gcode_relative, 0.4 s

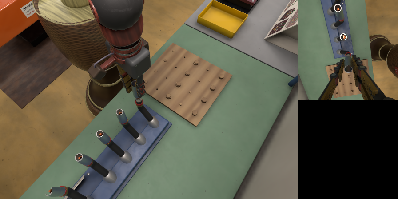R 513 -238 234, 0 0 -100, -98 19 0, 24. Camera 719 -423 711, -29 33 -90, 82 58 -5

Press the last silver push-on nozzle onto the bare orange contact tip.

G91 G1 X0.7 Y-0.8 Z-28.2 A0.0 B0.0 C0.0 S11.7
